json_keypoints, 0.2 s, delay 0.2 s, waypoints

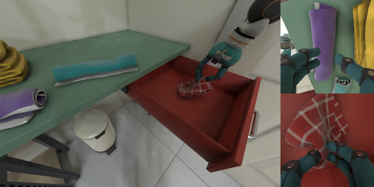R 425 -381 799, 22 10 -97, 89 40 24, 0, tips 0 -12 147, 12 5 146, -12 4 147. L 374 297 998, 10 2 -100, 98 15 10, 25, tips 0 22 145, 12 -20 146, -12 -20 147. Base. Head -18 45. Camera 185 -25 1040, 67 -22 -71, -31 -95 0
{"right": {"points": [399.4, -393.2, 915.4, 416.5, -384.8, 796.5, 434.2, -376.8, 801.3], "thumb": [0.0, -11.7, 147.1], "index": [11.5, 5.1, 146.4], "middle": [-11.5, 4.4, 147.5]}, "left": {"points": [362.5, 294.6, 1117.4, 396.0, 300.0, 1000.2, 352.2, 293.1, 995.8], "thumb": [0.0, 21.6, 145.4], "index": [11.5, -19.9, 146.2], "middle": [-11.5, -20.3, 146.5]}, "base": [0.0, 0.0, 0.000], "head": [-0.316, 0.785]}

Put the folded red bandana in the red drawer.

{"right": {"points": [393.2, -396.4, 910.4, 410.2, -388.0, 791.5, 427.9, -380.0, 796.3], "thumb": [0.0, 6.5, 138.2], "index": [11.5, -5.1, 141.7], "middle": [-11.5, -8.5, 141.6]}, "left": {"points": [364.0, 295.3, 1117.5, 396.6, 300.1, 1000.0, 353.1, 292.9, 996.0], "thumb": [0.0, 21.1, 145.3], "index": [11.5, -20.0, 146.1], "middle": [-11.5, -20.9, 146.5]}, "base": [0.1, 0.0, 0.000]}
